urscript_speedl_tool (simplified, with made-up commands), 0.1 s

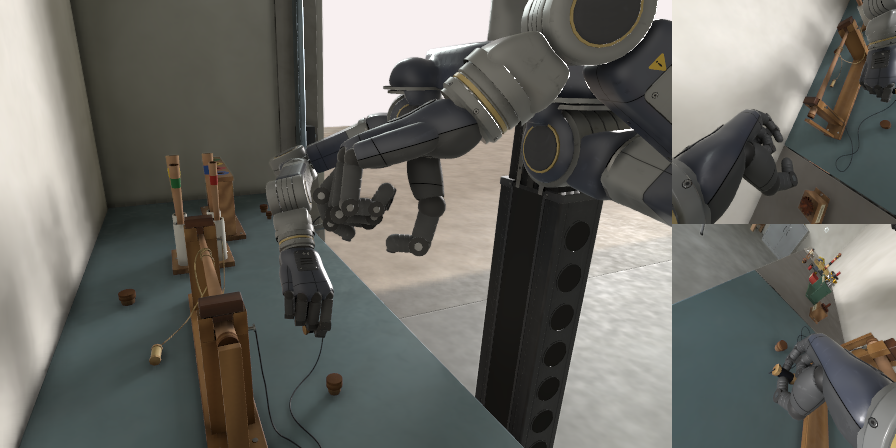R -38 400 612, -6 99 -13, 37 -9 -92, 2, tips 18 34 106, 18 57 108, 6 45 63, -10 43 56, -22 42 51. L 27 149 357, -20 97 -13, 95 16 -27, 15, tips 17 -26 106, 17 -68 108, 6 -43 74, -10 -40 66, -22 -39 60. Base. Camera 449, 0 33 94, 100 0 0

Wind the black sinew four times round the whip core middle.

right: speedl(in_tool([-0.008, -0.014, -0.004, -0.01, -0.10, 0.73]), a=5)
right: rq_move(254)
right: set_thumb([0.000, 0.000, 0.000])
right: set_index([0.000, 0.000, 0.000])
right: set_middle([0.000, 0.000, 0.000])
right: set_ring([0.000, 0.000, 0.000])
right: set_little([0.000, 0.000, 0.000])
left: speedl(in_tool([0.000, 0.000, 0.000, 0.00, 0.00, 0.00]), a=5)
left: rq_move(215)
left: set_thumb([0.000, 0.000, 0.000])
left: set_index([0.000, 0.000, 0.000])
left: set_middle([0.000, 0.000, 0.000])
left: set_ring([0.000, 0.000, 0.000])
left: set_little([0.000, 0.000, 0.000])
set_base([0.000, 0.000, 0.00])
